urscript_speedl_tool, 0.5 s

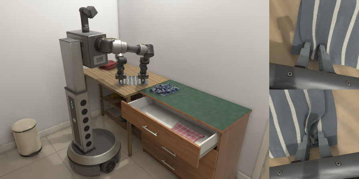R 76 873 2101, 0 95 31, 100 0 0, 19. L -158 873 2101, 0 95 31, 100 -1 1, 19. Base. Camera 1670, -1 41 91, 100 2 0

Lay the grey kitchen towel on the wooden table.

speedl(in_tool([0.000, 0.027, 0.000, 0.00, 0.00, 0.00]), a=5) # right
rq_move(183) # right
speedl(in_tool([0.000, -0.027, 0.000, 0.00, 0.00, 0.00]), a=5) # left
rq_move(183) # left
set_base([0.000, 0.000, 0.000])
